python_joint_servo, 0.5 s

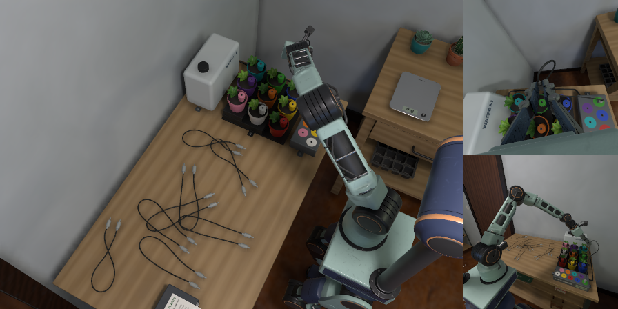R joints 6 40 -48 96 16 15 28, 483 -519 283, 22 -67 -71, -97 -23 -8, 12. Torso joints 400. Base. Camera 179 608 1511, 22 -44 -87, -89 -46 0
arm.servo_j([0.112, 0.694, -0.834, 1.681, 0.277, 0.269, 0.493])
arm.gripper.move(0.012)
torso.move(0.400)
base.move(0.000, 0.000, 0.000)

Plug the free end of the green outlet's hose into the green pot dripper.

arm.servo_j([-0.076, 1.037, -0.929, 1.745, 0.371, -0.020, 0.660])
arm.gripper.move(0.007)
